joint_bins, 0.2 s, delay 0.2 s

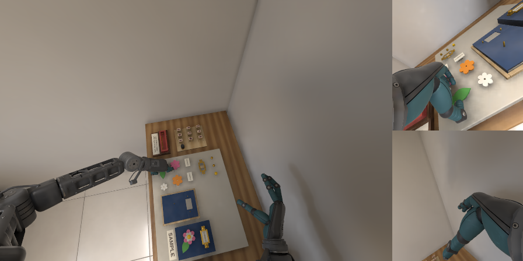R joints -46 14 -10 138 -7 -2 63, 372 -126 343, 62 68 -38, 77 -44 46, 96, tips 15 -12 123, 21 106 124, 4 106 125, -13 107 122. L joints 9 55 -50 92 81 -32 -52, 395 263 40, 0 0 -100, -49 87 0, 26, tips 16 -18 107, 16 -76 108, 6 -43 74, -10 -40 67. Torso joints 573. Base. Camera 223 21 901, 48 15 -87, 31 -95 0

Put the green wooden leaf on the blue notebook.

128 128 128 128 128 128 128 255 128 128 128 128 128 128 128 128 128 128 128 128 128 124 128 121 130 130 123 50 128 128 128 128 129 128 128 128 128 128 128 128 128 128 128 128
